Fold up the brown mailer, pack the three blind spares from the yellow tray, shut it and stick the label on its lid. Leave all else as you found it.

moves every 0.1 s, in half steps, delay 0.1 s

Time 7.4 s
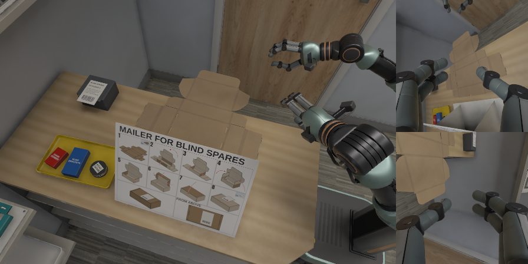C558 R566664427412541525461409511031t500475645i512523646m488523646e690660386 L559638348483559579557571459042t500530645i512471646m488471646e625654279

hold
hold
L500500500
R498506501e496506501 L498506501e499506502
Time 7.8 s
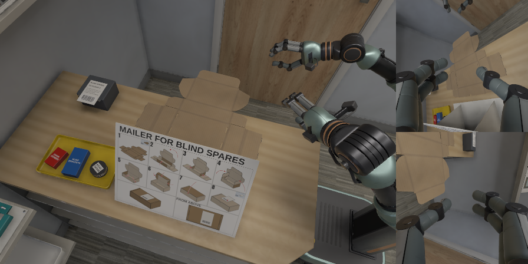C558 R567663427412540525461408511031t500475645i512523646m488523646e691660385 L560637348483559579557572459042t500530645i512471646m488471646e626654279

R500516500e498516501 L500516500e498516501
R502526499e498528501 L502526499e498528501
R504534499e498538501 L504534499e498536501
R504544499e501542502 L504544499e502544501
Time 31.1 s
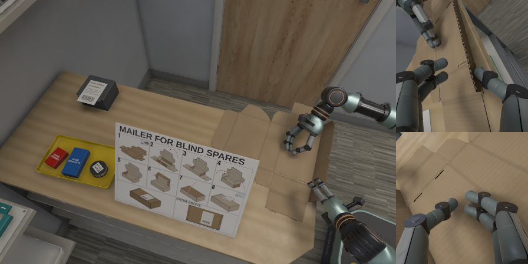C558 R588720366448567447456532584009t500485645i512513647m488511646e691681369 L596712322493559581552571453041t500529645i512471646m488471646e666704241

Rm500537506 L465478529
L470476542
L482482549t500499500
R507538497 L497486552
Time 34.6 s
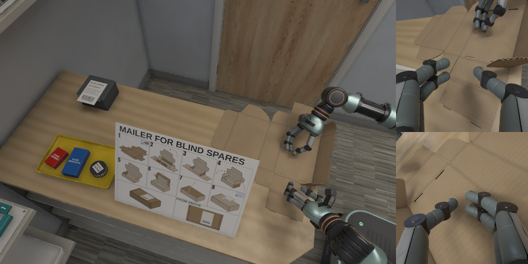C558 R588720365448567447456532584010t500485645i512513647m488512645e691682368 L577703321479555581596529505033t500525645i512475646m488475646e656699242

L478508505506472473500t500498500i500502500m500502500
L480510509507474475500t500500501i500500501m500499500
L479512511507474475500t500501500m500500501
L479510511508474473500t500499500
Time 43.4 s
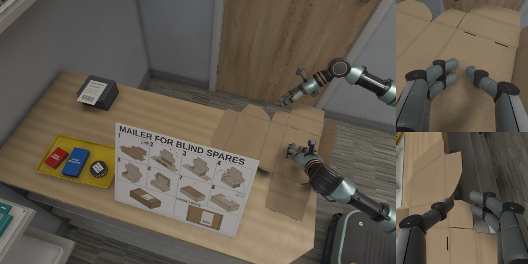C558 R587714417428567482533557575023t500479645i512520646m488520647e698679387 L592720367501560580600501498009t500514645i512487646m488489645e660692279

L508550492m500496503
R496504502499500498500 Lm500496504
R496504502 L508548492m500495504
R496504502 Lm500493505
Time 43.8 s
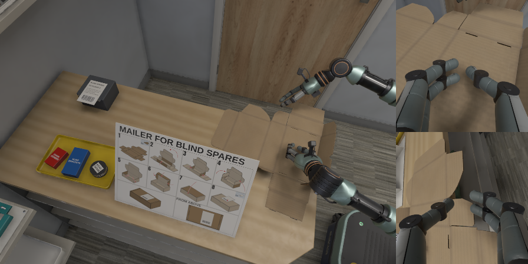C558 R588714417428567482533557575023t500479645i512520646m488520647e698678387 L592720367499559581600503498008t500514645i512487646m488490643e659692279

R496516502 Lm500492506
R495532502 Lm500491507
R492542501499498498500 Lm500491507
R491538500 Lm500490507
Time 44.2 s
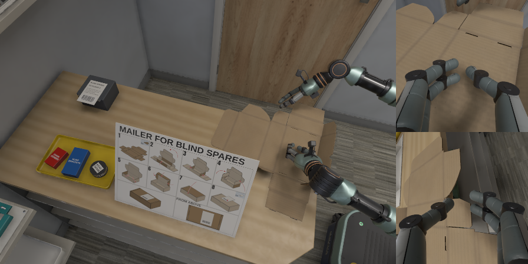C558 R587718417428567481533557575023t500479645i512520646m488520647e697678387 L592720367499559580600503498008t500514645i512487646m488490644e659692279

R487522486 Lm500489507
R485506472 Lm500487507
R484488468
R485476472502498499500 Lm500485507
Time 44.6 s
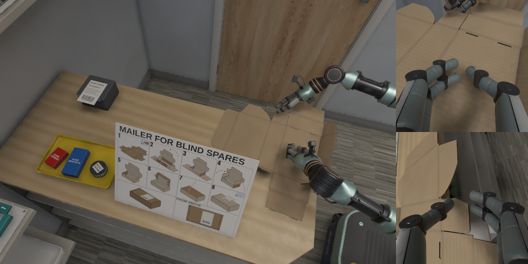C558 R585722414428567481533557575023t500479645i512520646m488520647e695676386 L592720367499559580600503498008t500514645i512487646m488491645e659692279

R490474478510492498500t500504499i500497499m500497499 Lm500485507
R495482478519484498500t500509497i500493498m500492498 Lm500484507
R497490477523478497500t500516494i500488496m500486496 Lm500483507
R499496478523478497500t500515494i500487496m500486495 Lm500482508
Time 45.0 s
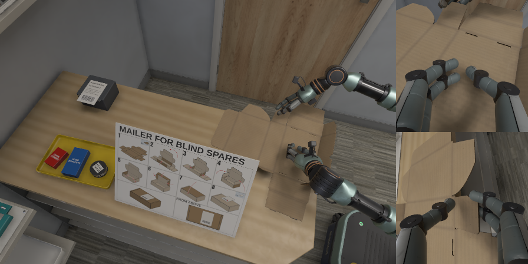C558 R584717408430569482527549583016t500485644i512518646m488519646e694678382 L592720367499559580600503498008t500514645i512487646m488490645e659692279

R499500474523476497500t500512494i500487495m500486494 Lm500481508
R501506473522478495500t500505498i500491497m500491496 Lm500480508
R503512477513486494500t500502499m500492497 Lm500479508
Rt500503499i500492497m500491497 Lm500478508
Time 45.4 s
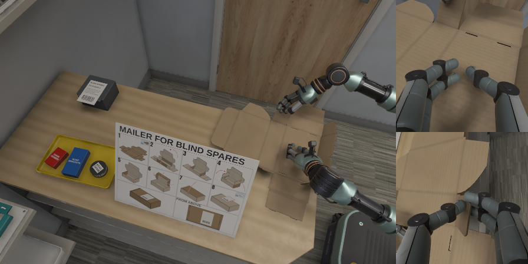C558 R583714406433573485515533593000t500498638i512511643m488512644e693677380 L592720367499560580600503498008t500514645i512487646m488490645e659692279

hold
Rt500506498i500487496m500487496 Lm500477508
Lm500476508
Rt500506497m500487495
Rt500508497i500487496m500486495 Lm500475508
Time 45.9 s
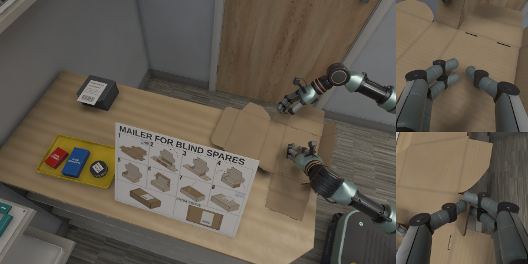C558 R583714406433573485514531594000t500499639i512510644m488510645e693677380 L592720367499560580600503498008t500514645i512487646m488490646e660692279

Ri500486495m500486494
Rt500508496 Lm500474507
Rt500509495i500485494m500485493
Lm500473507
hold
Rt500508496i500486495m500485494 Lm500473507
R504522485t500506497i500488495m500487495
R504522483t500504498i500491497m500490497 Lm500472507
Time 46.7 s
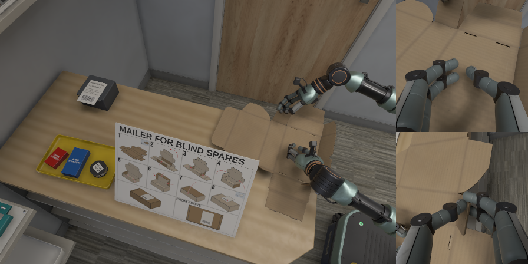C558 R583713406433573485514531594000t500499640i512510645m488510645e693678380 L593720366499560580600503498009t500514645i512487646m488488646e660692279

R504522483t500502499i500497499m500497499
R504524483t500500499i500500499m500500499 Lm500472507
R504524483t500499499i500501499m500501499 Lm500472507
R504524483t500500499i500498499m500498499
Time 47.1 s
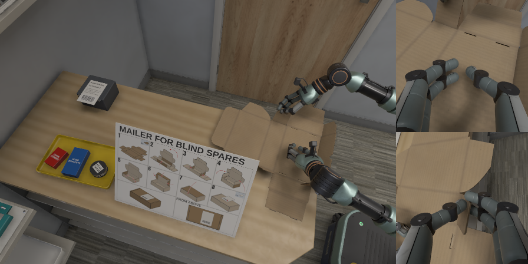C558 R583713405433573485514531594000t500499639i512514646m488515646e693678379 L593720366500560580600503498009t500514645i512487646m488488646e660692279

R504524483t500498500i500497499m500498499 Lm500471507
R504524483493500494500t500497501i500498499m500499499
R503524488485510491500m500498498
R503526492475520489500i500496499
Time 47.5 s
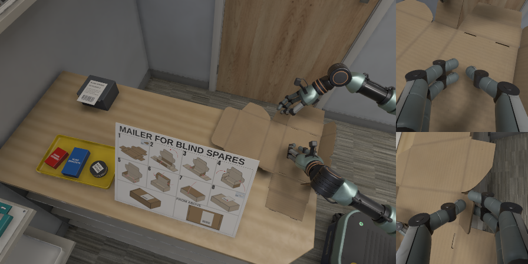C558 R583713404433573485515532593004t500497640i512518646m488518647e693678379 L593720366500560580600503498009t500514645i512487646m488488646e660692279

R502526495471524489500t500499500i500494498m500494497
R502526495470526487500i500493498 Lm500470507
R502526495470526487500i500493498m500492497
R502526495470526487500m500492497
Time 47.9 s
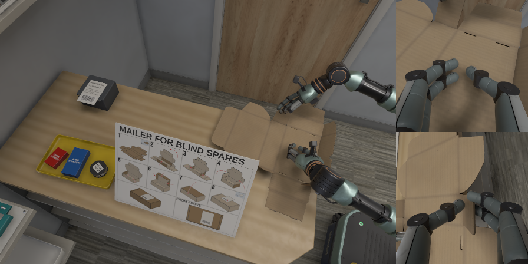C558 R583713406434574485535548581003t500495640i512513644m488518645e692676380 L593720366500560580600503498009t500514645i512487646m488488646e660692279

R502526495470526487500m500492498
R501524493471524489500m500492498
R504526485479516492500i500503501
R505524482i500503501m500495499 Lm500469506
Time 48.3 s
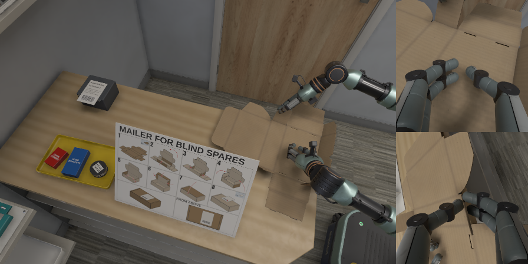C558 R584716405436575482549558565001t500494640i512510644m488513644e691675381 L593720366500559580600503498009t500514645i512487646m488488646e660692279

R502512486i500503501
R502514484499500498500t500491505i500505503m500501501
R501512487504492500500t500487506m500499502 Lm500470507
R499510492512484503500t500490505i500501502m500502502
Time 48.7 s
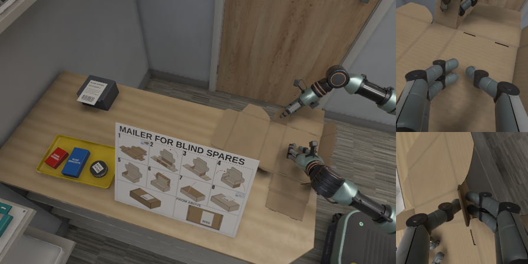C558 R585717402436575482549558565007t500490643i512514646m488515645e693678379 L593720367500559580600503498010t500514645i512487646m488487645e660692279

R497510497517480504500t500501500i500499499m500499499 Lm500471507
R497510499517480504500t500501500i500499500m500499500
R496508500515480504500t500504499i500498499m500496499 Lm500472507
R497508499515482504500t500506497i500495498m500493498
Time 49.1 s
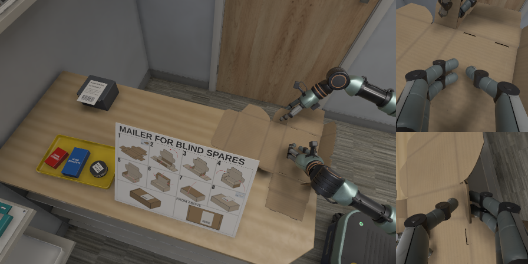C558 R586718401436575482535549579012t500486645i512515646m488515647e693679378 L593720367500559580600503498010t500514645i512487646m488487645e660692279

R496506500510488502500t500510496i500491497m500491497
R496506500t500507497i500492498 Lm500473507
hold
Rt500495503i500502501m500502501
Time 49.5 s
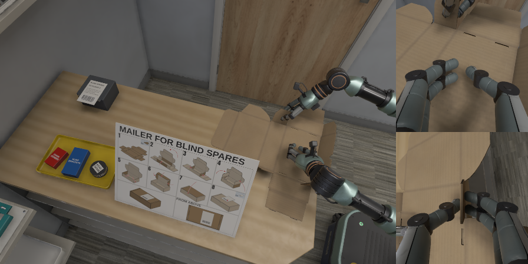C558 R586718401436575482530546583003t500491644i512511646m488511646e693680378 L593720367500559580600503498010t500514645i512487646m488487645e660692279

Rt500500501i500499500m500498500
Rt500505498i500495498m500495498 Lm500474507
Rm500494498
Rt500496502i500502501m500502501
Rt500501501i500498500m500498500
Rt500507497i500493497m500493497 Lm500475507
Rt500513494i500489496m500489496
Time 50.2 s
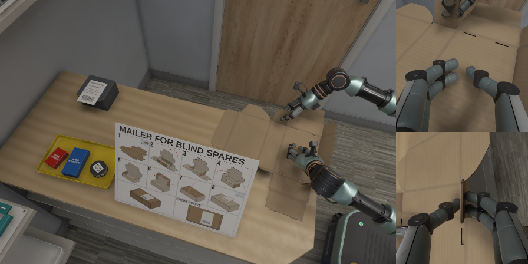C558 R586718401436575482531546583001t500492644i512511646m488511646e694680378 L593720367500559580600503498010t500514645i512487646m488487645e660692279

Rt500513493i500488495m500488495
Rt500514492i500487494m500487494
Rt500515492i500486494m500486494
Lm500476508
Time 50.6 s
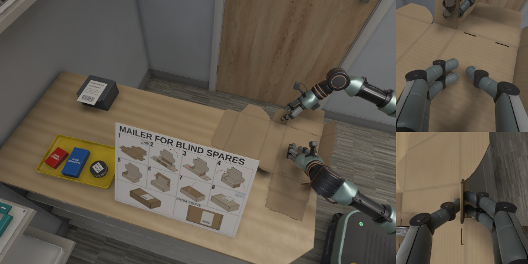C558 R586718401436575482531546583000t500494643i512510645m488509645e694680378 L593720367500559580600503498010t500514645i512487646m488487645e660692279

hold
hold
L504522498
R493504499 L504500500
R486504489 L492496492
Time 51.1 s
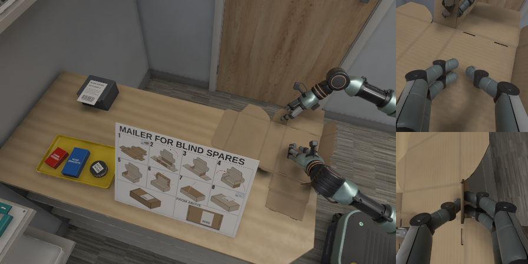C558 R585718402437575482531546583000t500495643i512510645m488509645e694680378 L593719366501561579600502498015t500514645i512487646m488477651e660692279

R482502473 L483500477m500487502
R479502463 L479502463m500496500
R480500461 L479504463m500502499
R489500474 L488516477m500507498
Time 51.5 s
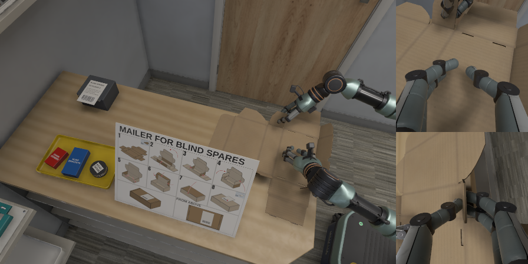C558 R581719396437575482531546583000t500495643i512510645m488509645e691678375 L589719361501561579600501498019t500514645i512487646m488468652e657692276

R497502488 L496530491m500509497
L505544496m500510497
R502502495502498499500 L507554495m500512497
R508496492512492501500 L508554494m500514497
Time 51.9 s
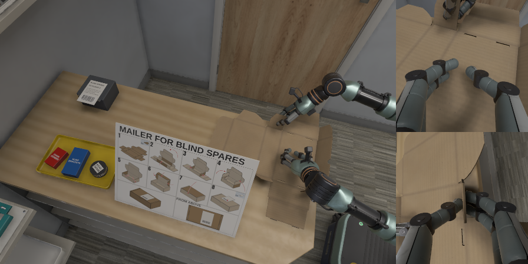C558 R580718395436575482531546583000t500495643i512509645m488509646e690678374 L587720361499560580600504498017t500514645i512487646m488473649e657692275

R517492488523488503500 Lm500515497
R522492486528484503500 L514552492m500516498
R527490486530482504500 Lm500516498
R527494488530482504500 Lm500515499
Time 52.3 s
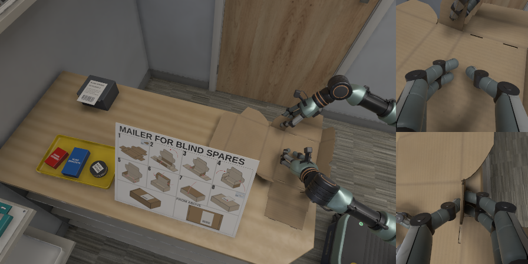C558 R585717392436576490520530593000t500494644i512510646m488508646e694685369 L587720361498559581600506499012t500514645i512487646m488482646e657692275

R527496488530484504500 Lm500514499
R526502489528484505500 L515550494
R525508487528482503500t500516491i500484493m500490495
R526514489527484501500 Lm500505502
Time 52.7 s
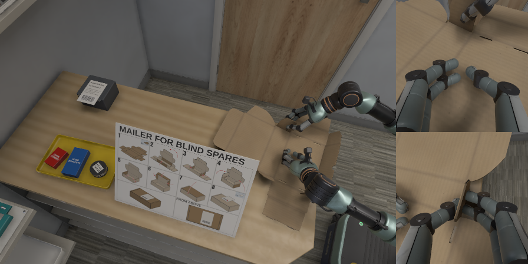C558 R590717390434575498509510599000t500493644i512512646m488506645e700692362 L587720361498559580600504499007t500514645i512487646m488493643e656692275

R522520490522486501500i500481492m500492496 Lm500501503
R515520494513490499500 Lm500498504
R507518497 Lm500495505
Rm500494497 Lm500493506
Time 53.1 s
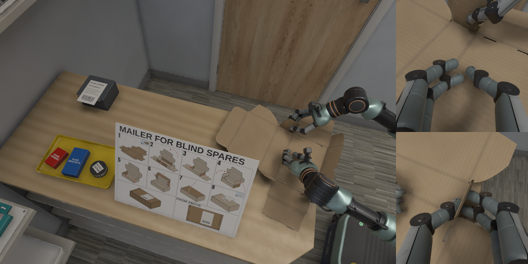C558 R592717389432573503503499600000t500493644i512514647m488505644e702694358 L587721361499560580600503499005t500514645i512487646m488496643e656691275

Lm500491506
Lm500489507
Lm500488507
R506516499498498496500 L514544496m500486508
R505516502489506496500i500479491m500495498 L512518497m500485508
R503514503478512494500i500477490 L511492500m500483508
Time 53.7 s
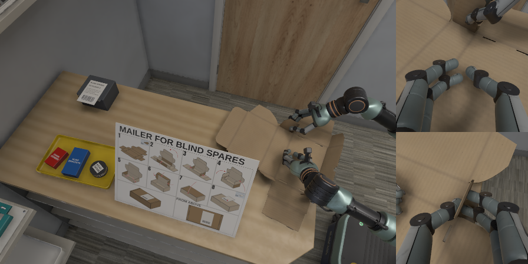C558 R592717389432573503504499600000t500493644i512514647m488505644e702694358 L587720360500560580600503498006t500514645i512487646m488494644e656691275

R504514505473516494500 L511488515m500484506
R506512504473518494500 L509490531m500486504
R506508504472518495500 L512492536
R504506505472518497500i500480491 L510492533m500501499
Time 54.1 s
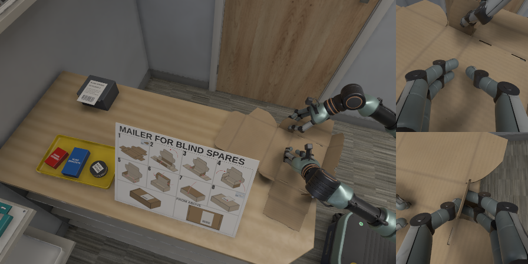C558 R591718391434575499516516597000t500494644i512512646m488506644e701693361 L589719363502562579600500498014t500514645i512487646m488479651e657691277

R501504506474520496500 L509494520m500508496
R501502506474520496500 L504498505500498500500m500509496
R499500507473520499500 Lm500507497
R496500506476518500500i500483491m500491496
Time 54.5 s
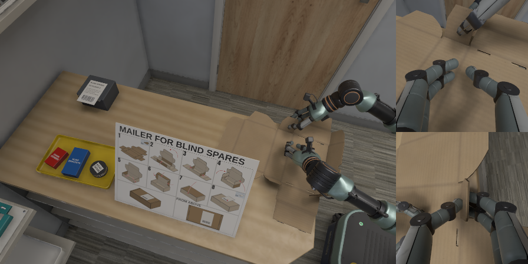C558 R591718392436576492532537587000t500494643i512510646m488508645e700691366 L590718368501562579600500499011t500514645i512487646m488484648e657690280

R490500507485510500500 L502498499
R483498505494498501500
R478498505498494501500
R476500506500494500500
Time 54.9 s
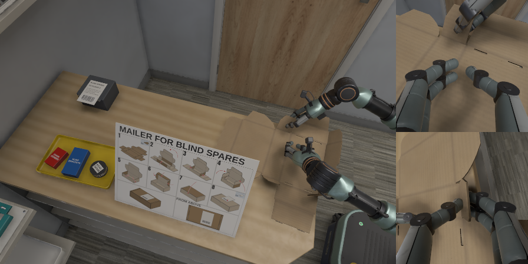C558 R588719393436575487536545582000t500495643i512510646m488509645e697687370 L590718368501562579600500499010t500514645i512487646m488486647e657690280

R476500506500494500500
R476498506501494502500
R478498505501494502500
R480498504501494502500 L502502499
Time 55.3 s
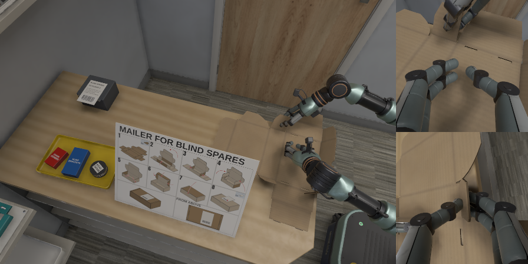C558 R583719394436575483532545583000t500495643i512510646m488509645e692681373 L590718368501562579600500499010t500514645i512487646m488486647e657690280

R488498503 L502516499
L502532499
L501540497
R501500497 L505552496
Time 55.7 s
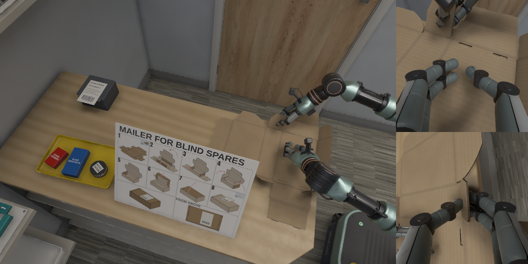C558 R580719395437575482530545584000t500495643i512509646m488509645e691678374 L590720368500561580600501499009t500514645i512487646m488488645e657689280

L507554495m500497502
hold
R498502501497500499500 Lm500494504
Lm500493505
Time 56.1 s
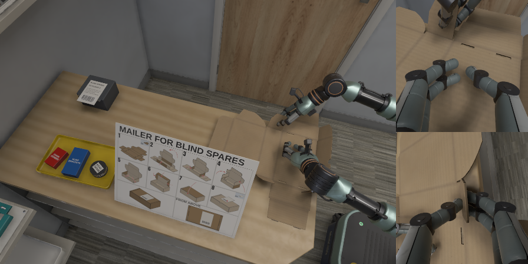C558 R581718395436575482530545584000t500495643i512509645m488509645e690678374 L589721369499559581600503499008t500514645i512487646m488491643e657689280

Lm500492506
Lm500491507
Rt500509496i500490496m500493498 Lm500490507
Rt500502499i500498499m500499499 Lm500489508
Rt500499500i500501500m500501500 L512552493m500488508
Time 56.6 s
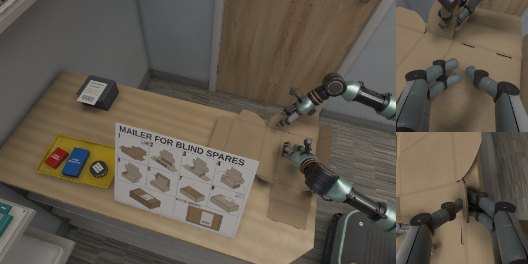C558 R581718395436575482530546584000t500495643i512509646m488509646e690678374 L589720369499559580600503499008t500514645i512487646m488491643e657689280

Rt500498500i500502500m500502500 Lm500487508
R498504501t500496500i500503500m500503500 Lm500486508
Lm500485507
Rt500498500 Lm500484507
